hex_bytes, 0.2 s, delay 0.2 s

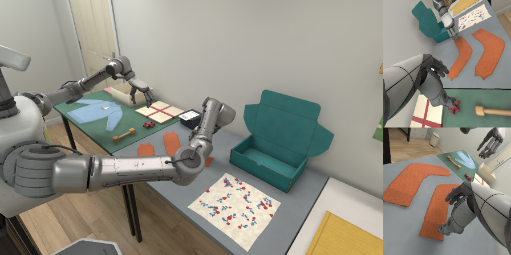R 49 639 886, 0 100 -2, -84 1 54, 69, tips 12 9 134, 25 94 135, 6 94 135, -11 93 131. L -279 519 1134, -6 100 3, -97 -6 24, 70, tips 12 -9 134, 25 -95 136, 6 -93 135, -11 -93 131. Base. Camera 724, 0 51 86, 100 -1 0

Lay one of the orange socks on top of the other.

8077FF7FB80080080062E7FF81580E8007F18018007EC8008008008007DB6038DA7E47CBA807F18097317F280085680080083C800800800800800800800
